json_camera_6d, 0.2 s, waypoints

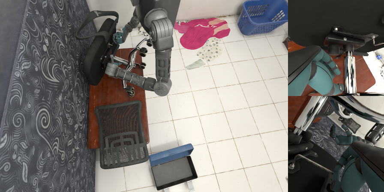R -243 -434 1285, -98 19 -8, 20 96 -17, 0, tips 18 38 107, 20 51 108, 7 45 63, -10 43 56. L -200 -249 1303, 52 -33 78, 83 -3 -56, 22, tips 15 -28 124, 21 -66 126, 4 -66 125, -12 -66 122. Base. Camera 1839, 1 -34 -94
{"right": {"position": [-0.243, -0.434, 1.285], "rotation": [-0.045, 0.187, 0.981, 0.205, 0.963, -0.174], "gripper": 0.000, "thumb": [0.018, 0.038, 0.107], "index": [0.020, 0.051, 0.108], "middle": [0.007, 0.045, 0.063], "ring": [-0.010, 0.043, 0.056]}, "left": {"position": [-0.200, -0.249, 1.303], "rotation": [-0.206, -0.944, -0.258, 0.826, -0.026, -0.563], "gripper": 0.022, "thumb": [0.015, -0.028, 0.124], "index": [0.021, -0.066, 0.126], "middle": [0.004, -0.066, 0.125], "ring": [-0.012, -0.066, 0.122]}, "base": [0.000, 0.000, 0.000]}

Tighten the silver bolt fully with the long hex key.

{"right": {"position": [-0.245, -0.435, 1.285], "rotation": [-0.048, 0.187, 0.981, 0.204, 0.964, -0.173], "gripper": 0.000, "thumb": [0.021, 0.056, 0.095], "index": [0.022, 0.035, 0.096], "middle": [0.007, 0.045, 0.064], "ring": [-0.010, 0.043, 0.056]}, "left": {"position": [-0.200, -0.249, 1.303], "rotation": [-0.206, -0.944, -0.258, 0.826, -0.026, -0.563], "gripper": 0.022, "thumb": [0.015, -0.028, 0.124], "index": [0.021, -0.066, 0.126], "middle": [0.004, -0.066, 0.124], "ring": [-0.012, -0.066, 0.122]}, "base": [0.000, 0.000, 0.000]}
